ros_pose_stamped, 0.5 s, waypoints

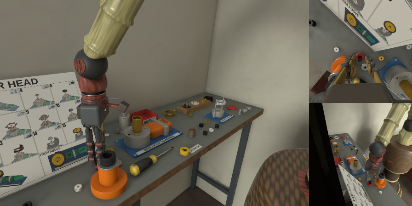R 604 70 47, -1 0 -100, 49 -87 0, 34. Camera 212 401 411, 49 -80 -36, -85 -53 3
pose: {position: {x: 0.6039, y: 0.0696, z: 0.0467}, orientation: {x: 0.967, y: 0.254, z: -0.003, w: 0.001}}
gripper: {position: 0.0341}

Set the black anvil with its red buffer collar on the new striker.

pose: {position: {x: 0.6035, y: 0.0697, z: 0.0452}, orientation: {x: 0.967, y: 0.254, z: 0.000, w: 0.001}}
gripper: {position: 0.0001}
